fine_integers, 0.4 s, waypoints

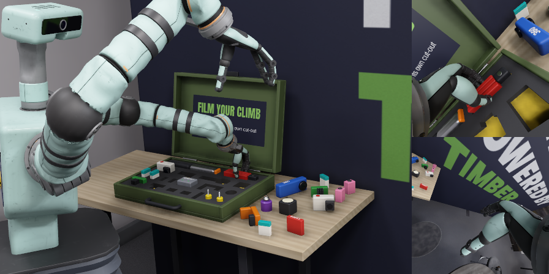R 377 -445 526, 0 0 -100, 100 0 0, 81, tips 13 -10 103, 18 89 104, 3 90 105. L 657 307 57, -1 2 -100, -83 -56 0, 28, tips 13 -18 105, 18 -58 106, 4 -59 105. Base. Camera -71 -1541 780, 30 91 -29, 94 -33 -6
37697,-44537,52569,22207,22193,-1,8060,1262,-1035,10330,1783,8898,10428,339,8962,10528,65703,30670,5681,-27646,14665,334,2804,1310,-1794,10472,1813,-5836,10559,355,-5880,10545,0,0,0

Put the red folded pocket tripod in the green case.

37688,-44529,52571,22209,22194,7,8060,1258,-1031,10331,1785,8896,10429,337,8960,10529,65697,30665,5722,-27643,14662,330,3528,1312,-1357,10480,1816,-6315,10564,355,-6336,10555,3,-11,-2
